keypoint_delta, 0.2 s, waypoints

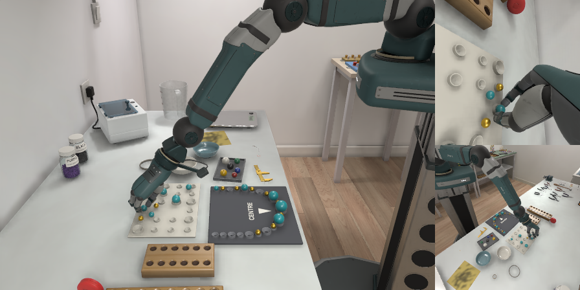R -198 545 747, -27 90 33, -68 5 -73, 5, tips 15 32 124, 16 60 125, 7 44 71. Camera 570, 0 44 90, 100 1 0

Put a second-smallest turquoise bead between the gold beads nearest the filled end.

R507487503496501496502500503t500506498i501495499m500500497
